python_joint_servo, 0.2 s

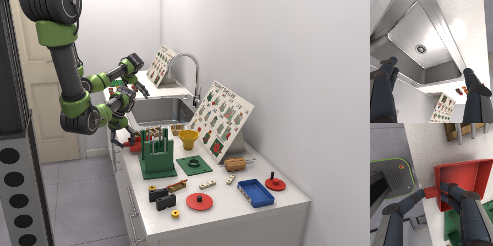R joints -56 5 87 21 -104 62, 309 123 42, 27 -2 -96, 96 -5 27, 24, tips 0 -20 144, 12 21 146, -12 21 146. L joints 30 1 105 -42 -97 -69, 433 520 149, 32 27 -91, -76 65 -7, 126, tips 0 75 145, 12 -74 147, -12 -74 147. Torso joints 839. Base. Camera 124 -1182 709, 31 86 -39, 94 -33 3
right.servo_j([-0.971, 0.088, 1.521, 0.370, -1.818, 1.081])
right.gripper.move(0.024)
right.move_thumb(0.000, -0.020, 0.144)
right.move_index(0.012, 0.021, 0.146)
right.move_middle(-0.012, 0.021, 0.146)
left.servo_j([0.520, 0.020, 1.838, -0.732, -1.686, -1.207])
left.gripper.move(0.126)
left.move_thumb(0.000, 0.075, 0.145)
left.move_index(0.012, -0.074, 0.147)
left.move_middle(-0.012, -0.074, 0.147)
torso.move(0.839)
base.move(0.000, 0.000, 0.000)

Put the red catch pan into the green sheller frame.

right.servo_j([-1.120, -0.024, 1.672, 0.401, -1.797, 1.246])
right.gripper.move(0.009)
right.move_thumb(0.000, 0.003, 0.133)
right.move_index(0.012, 0.000, 0.138)
right.move_middle(-0.012, 0.001, 0.138)
left.servo_j([0.519, 0.020, 1.839, -0.732, -1.686, -1.207])
